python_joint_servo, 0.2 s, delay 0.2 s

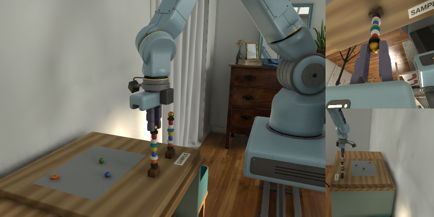R joints -23 32 21 118 -29 39 -121, 400 275 923, -1 0 -100, -22 -98 0, 16. Torso joints 529. Base. Camera 135 881 1144, 36 -89 -26, -92 -38 1
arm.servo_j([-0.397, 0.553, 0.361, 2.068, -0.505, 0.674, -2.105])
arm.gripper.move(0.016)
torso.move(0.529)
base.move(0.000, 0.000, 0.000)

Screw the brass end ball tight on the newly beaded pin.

arm.servo_j([-0.607, 0.530, 0.116, 2.071, -0.280, 0.641, -1.380])
arm.gripper.move(0.006)
torso.move(0.530)
